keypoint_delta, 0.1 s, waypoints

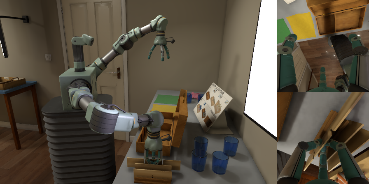R 69 621 807, 0 100 1, -12 1 -99, 0, tips 0 -9 146, 5 5 145, -5 5 145. L 152 163 1353, 0 100 0, 11 0 -99, 142, tips 0 82 147, 71 -41 147, -71 -41 147. Base. Camera 670, 0 29 96, 100 1 0

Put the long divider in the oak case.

R499493500504499533496499466t500527481i470481471m529481472 L500500500500499500500500500 B500499501
